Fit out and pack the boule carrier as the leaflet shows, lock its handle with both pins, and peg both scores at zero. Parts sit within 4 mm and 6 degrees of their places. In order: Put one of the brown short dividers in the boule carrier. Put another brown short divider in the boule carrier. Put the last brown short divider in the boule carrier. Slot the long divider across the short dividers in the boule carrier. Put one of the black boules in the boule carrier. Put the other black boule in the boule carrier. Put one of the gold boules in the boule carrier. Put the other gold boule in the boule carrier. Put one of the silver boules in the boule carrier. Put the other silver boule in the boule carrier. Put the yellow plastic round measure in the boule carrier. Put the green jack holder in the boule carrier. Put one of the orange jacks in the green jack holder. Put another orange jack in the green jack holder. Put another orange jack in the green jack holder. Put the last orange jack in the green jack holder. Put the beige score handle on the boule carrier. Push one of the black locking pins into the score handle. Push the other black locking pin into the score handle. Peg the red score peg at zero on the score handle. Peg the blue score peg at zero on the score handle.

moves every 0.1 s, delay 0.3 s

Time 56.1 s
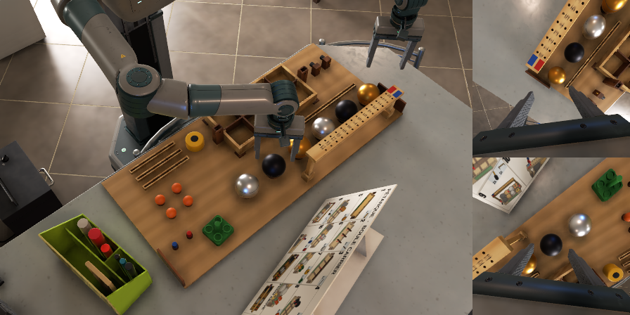C558 R530790437500600500400500508089e444713435 L617774510500600500400500508091e582713589

hold
R498506500
R498514500500501499500
R498525500
R498531500
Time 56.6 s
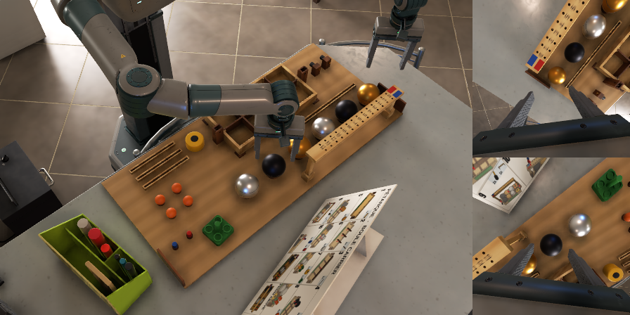C558 R530790437500600500400500508089e444713436 L617774510500600500400500509091e582713589

R498531501
R498524501
R498514501
hold
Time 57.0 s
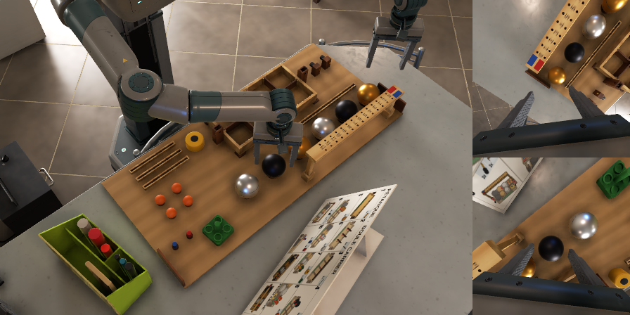C558 R530799436500600500400500509089e444717436 L617774510500600500400500509091e582713589

R499500500
R499499500500500500460
R499499500500500500460
R498499500500500500460
